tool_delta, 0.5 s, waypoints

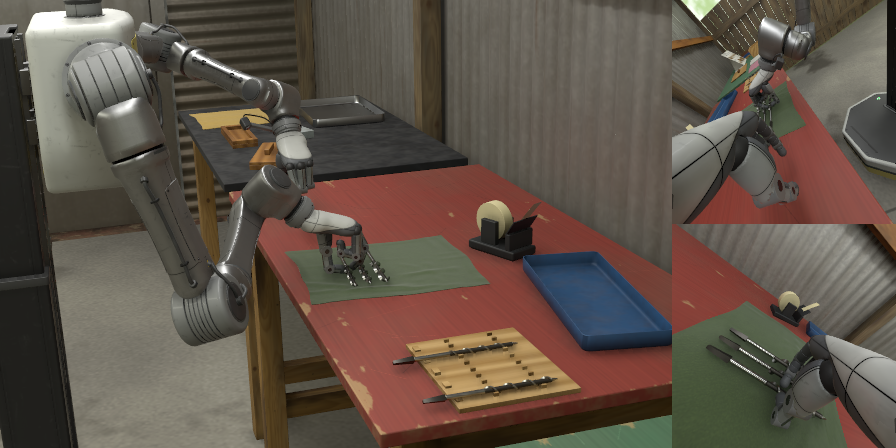R -2 671 1793, 20 98 2, 97 -20 11, 3, tips 17 35 122, 19 60 124, 7 48 68, -11 46 60. L -121 602 2064, 0 100 0, -36 0 93, 26, tips 14 -22 134, 17 -80 135, 7 -47 80, -10 -43 72. Base. Camera 680, -1 31 95, 100 4 0

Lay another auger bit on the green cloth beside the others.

R486514457500500499511t499494500i499511500m500499506r500498507 L500500500500500499501t500500500i500500500m500500500r500500500 B500500500
